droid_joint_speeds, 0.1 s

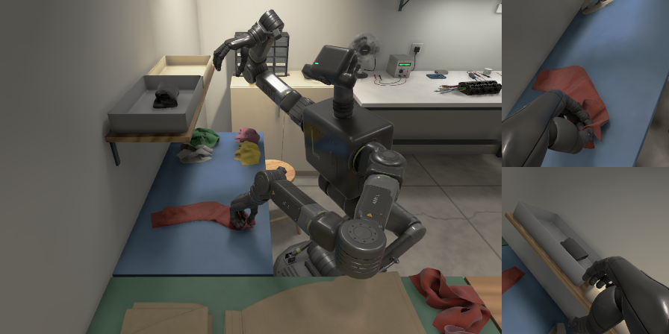R joints 145 69 -59 120 -86 106 -131, 346 -300 1221, 39 1 -92, 92 1 39, 62, tips 15 8 124, 21 85 125, 4 85 125, -12 86 121, -27 88 110. L joints 99 42 -91 124 72 -60 31, 420 51 826, -5 6 -100, -57 81 8, 0, tips 15 -42 123, 21 -56 125, 4 -55 124, -12 -51 122, -28 -53 109. Torso joints 172. Base. Camera 702 760 1538, -32 -77 -55, -92 38 0

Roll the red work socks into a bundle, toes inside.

[0.01, -0.01, 0.01, -0.02, 0.00, 0.01, -0.01, 0.35, 0.000, 0.000, 0.000, 0.000, 0.000, 0.000, 0.000, 0.000, 0.000, 0.000, 0.000, 0.000, 0.000, 0.000, 0.000, 0.36, -0.42, -0.12, -0.42, 0.60, -0.37, -0.12, 1.00, 0.000, 0.000, 0.000, 0.000, 0.000, 0.000, 0.000, 0.000, 0.000, 0.000, 0.000, 0.000, 0.000, 0.000, 0.000, -0.005, 0.000, 0.000, 0.00]
